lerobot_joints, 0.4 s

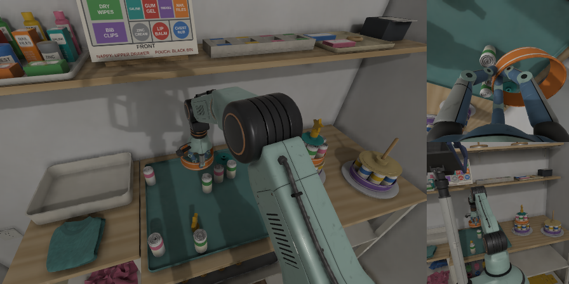R joints -1 40 72 0 60 8, 604 14 159, 2 0 -100, 99 -12 2, 0, tips 0 -9 147, 5 4 146, -6 4 146. Torso joints 287. Base. Camera 52 178 730, 72 -29 -63, -37 -93 0
{"j1.pos": -1.3, "j2.pos": 39.6, "j3.pos": 71.8, "j4.pos": -0.2, "j5.pos": 60.2, "j6.pos": 8.5, "grip.pos": 0, "thumb_x.pos": 0.0, "thumb_y.pos": -9.1, "thumb_z.pos": 146.6, "index_x.pos": 5.4, "index_y.pos": 4.4, "index_z.pos": 146.3, "middle_x.pos": -5.6, "middle_y.pos": 4.5, "middle_z.pos": 145.9, "t1.pos": 286.6, "forward.pos": 0.0, "left.pos": 0.0, "turn_left.pos": 0.0}

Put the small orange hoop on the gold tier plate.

{"j1.pos": 7.7, "j2.pos": 27.1, "j3.pos": 84.4, "j4.pos": 1.3, "j5.pos": 59.6, "j6.pos": -1.1, "grip.pos": 2, "thumb_x.pos": 0.0, "thumb_y.pos": 5.2, "thumb_z.pos": 138.7, "index_x.pos": -10.6, "index_y.pos": -5.5, "index_z.pos": 134.6, "middle_x.pos": 9.1, "middle_y.pos": -5.2, "middle_z.pos": 135.3, "t1.pos": 286.6, "forward.pos": 0.1, "left.pos": -0.1, "turn_left.pos": 0.0}
